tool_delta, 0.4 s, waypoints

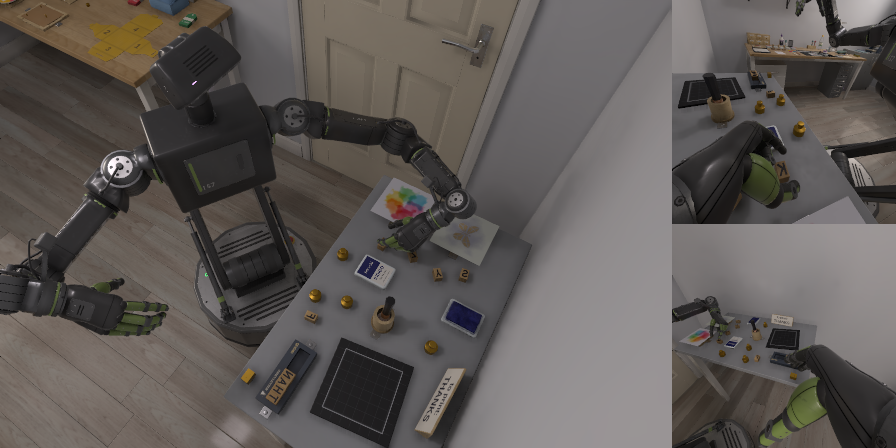R -394 819 355, 32 80 51, 85 0 -53, 96, tips 15 -12 123, 21 106 124, 4 106 125, -13 107 122, -28 104 102. L 137 1057 644, -55 74 38, 57 0 82, 27, tips 15 -18 124, 15 -76 125, 6 -44 74, -10 -40 66, -22 -39 59. Base. Camera 1113, 0 84 54, 100 0 0

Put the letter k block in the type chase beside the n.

R500500500t500500500 L485490516499500501499t500499500i500499500m500500500r500500499l500500500 B500500500
